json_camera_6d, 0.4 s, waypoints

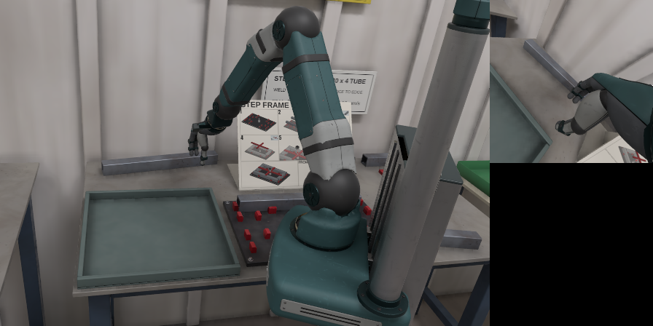R -146 -21 1427, -15 89 43, -47 -44 76, 54, tips 15 13 124, 22 81 126, 4 81 126. Base. Camera 1606, 11 -89 -44
{"arm": {"position": [-0.146, -0.021, 1.427], "rotation": [-0.869, 0.088, -0.486, -0.472, -0.442, 0.763], "gripper": 0.054, "thumb": [0.015, 0.013, 0.124], "index": [0.022, 0.081, 0.126], "middle": [0.004, 0.081, 0.126]}, "base": [0.000, 0.000, 0.000]}

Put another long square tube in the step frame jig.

{"arm": {"position": [-0.263, -0.081, 1.530], "rotation": [-0.881, -0.004, -0.473, -0.423, -0.444, 0.790], "gripper": 0.054, "thumb": [0.016, 0.012, 0.124], "index": [0.022, 0.081, 0.126], "middle": [0.004, 0.081, 0.125]}, "base": [0.000, 0.000, 0.000]}
